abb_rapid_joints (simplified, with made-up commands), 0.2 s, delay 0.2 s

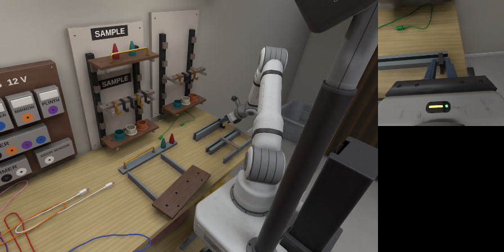R joints 52 48 105 93 36 -140, 539 -401 57, 71 6 -71, 8 -100 0, 23. Torso joints 537. Base. Camera -169 586 793, 59 -59 -55, -67 -74 8
MoveAbsJ [52.2,48.0,105.1,92.6,36.3,-140.3], v10, fine, tool0;
g_MoveTo 22.9;
Set_torso [537.1];
Set_base [0.0,0.0,0.0];

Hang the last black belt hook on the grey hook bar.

MoveAbsJ [52.2,48.1,104.9,92.5,36.3,-140.2], v10, fine, tool0;
g_MoveTo 0.1;
